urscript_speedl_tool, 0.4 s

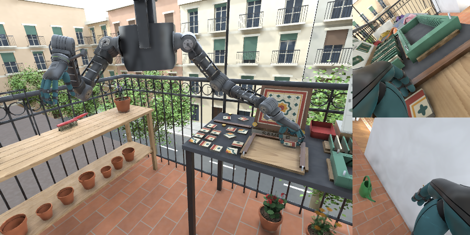R -460 159 693, 0 100 0, -8 0 -100, 96, tips 15 -12 123, 21 106 124, 4 106 125, -13 107 122. L 577 499 832, 11 99 -5, -83 12 55, 55, tips 16 -12 124, 24 -82 125, 6 -82 125, -10 -43 56. Base. Camera 533, -2 36 93, 100 6 0

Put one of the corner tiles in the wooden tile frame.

speedl(in_tool([0.000, 0.000, 0.000, 0.00, 0.00, 0.00]), a=5) # right
rq_move(0) # right
set_thumb([0.000, 0.000, 0.000]) # right
set_index([0.000, 0.000, 0.000]) # right
set_middle([0.000, 0.000, 0.000]) # right
set_ring([0.000, 0.000, 0.000]) # right
speedl(in_tool([-0.001, -0.056, 0.002, 0.13, 0.01, 0.01]), a=5) # left
rq_move(88) # left
set_thumb([-0.002, 0.006, 0.000]) # left
set_index([0.000, -0.002, 0.000]) # left
set_middle([0.000, -0.002, 0.000]) # left
set_ring([0.000, 0.005, 0.021]) # left
set_base([0.000, 0.000, 0.000])
